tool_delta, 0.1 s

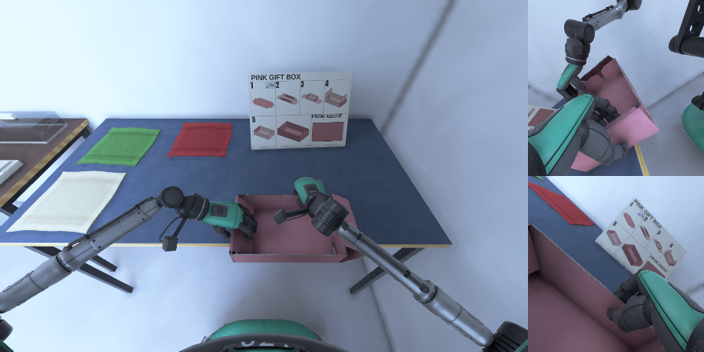R 110 520 372, -1 95 31, -12 -31 94, 0, tips 16 37 124, 20 51 124, 5 49 124, -13 48 122, -27 52 109. L -69 537 254, 24 97 -1, -97 24 -1, 41, tips 15 -20 124, 21 -75 125, 4 -76 125, -13 -75 122, -27 -74 109. Base. Head 0 44. Camera 576, 0 74 67, 100 0 0

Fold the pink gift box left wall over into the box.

R499500501500500500500t500516494i500492496m500495498r501496498l501499500 L500500501500500500483t501496499i500505499m500502500r500501500l500501500 B500500500 E501499
